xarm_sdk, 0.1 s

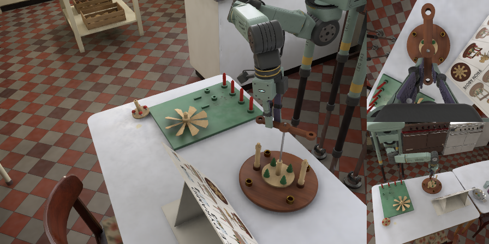R 703 309 247, -7 12 -99, 88 48 -1, 17. Base. Camera 1193 845 846, -30 -71 -64, -89 46 -9
arm.set_servo_cartesian([702.6, 309.1, 246.7, -179.5, -8.0, 118.6])
arm.set_gripper_position(121)
base.move(0.0, 0.0, 0.0)

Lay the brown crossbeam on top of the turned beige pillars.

arm.set_servo_cartesian([702.8, 308.1, 214.7, -179.8, -8.0, 118.6])
arm.set_gripper_position(59)
